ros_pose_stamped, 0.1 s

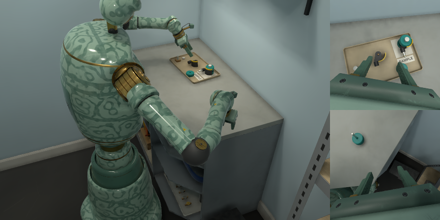R 461 -258 880, 31 27 -91, 66 -75 0, 69. L 613 381 896, 48 -19 -85, -41 -91 -3, 69. Base. Camera -156 -1113 1790, 29 73 -63, 92 -39 -2
right_pose: {position: {x: 0.4613, y: -0.2581, z: 0.8796}, orientation: {x: -0.914, y: -0.346, z: -0.198, w: 0.074}}
right_gripper: {position: 0.0690}
left_pose: {position: {x: 0.6131, y: 0.3807, z: 0.8955}, orientation: {x: 0.940, y: -0.207, z: 0.267, w: 0.041}}
left_gripper: {position: 0.0690}
base: {forward: 0.0000, left: 0.0000, turn_left: 0.000}

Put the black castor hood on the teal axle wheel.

right_pose: {position: {x: 0.4612, y: -0.2581, z: 0.8791}, orientation: {x: -0.914, y: -0.346, z: -0.198, w: 0.074}}
left_pose: {position: {x: 0.6192, y: 0.3810, z: 0.8941}, orientation: {x: 0.940, y: -0.208, z: 0.267, w: 0.041}}
base: {forward: 0.0001, left: -0.0001, turn_left: 0.000}
